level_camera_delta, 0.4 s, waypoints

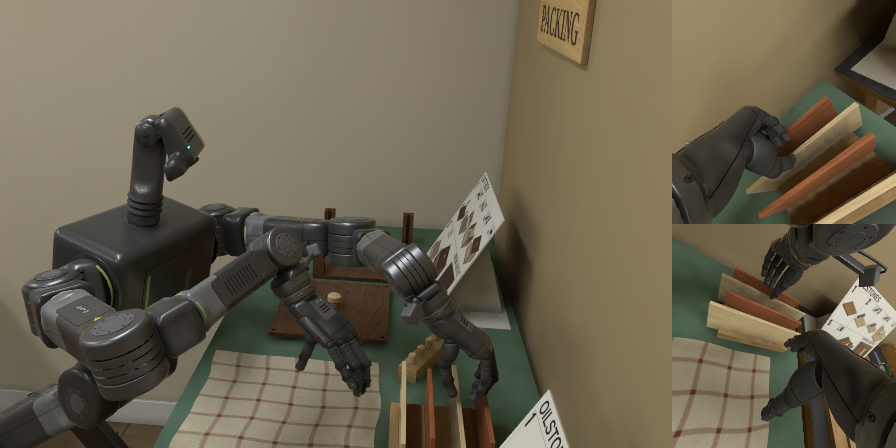R 13 626 1086, 0 100 0, 89 0 -46, 96, tips 15 -12 123, 21 106 124, 4 106 125, -13 107 122, -28 104 102. L 231 647 1075, 0 100 1, -97 0 22, 20, tips 15 -29 124, 21 -64 126, 4 -64 125, -12 -65 122, -28 -67 109. Base. Camera 766, 1 32 95, 100 -3 0

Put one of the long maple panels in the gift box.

R500500500500500500500 L495527503499501500499t500499500i500500500m500500500 B500500500
